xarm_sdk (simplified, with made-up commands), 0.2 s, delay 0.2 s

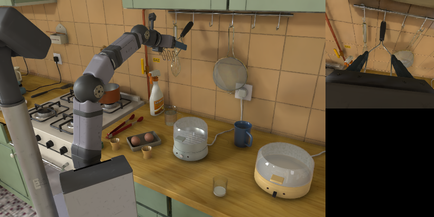R 377 -498 455, 50 -79 -36, -85 -53 0, 88. Camera -719 68 734, 82 -37 -43, -43 -90 -4
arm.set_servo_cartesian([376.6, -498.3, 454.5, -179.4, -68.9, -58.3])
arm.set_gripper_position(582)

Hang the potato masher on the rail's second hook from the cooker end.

arm.set_servo_cartesian([389.1, -519.5, 414.4, -176.4, -83.0, -61.2])
arm.set_gripper_position(516)
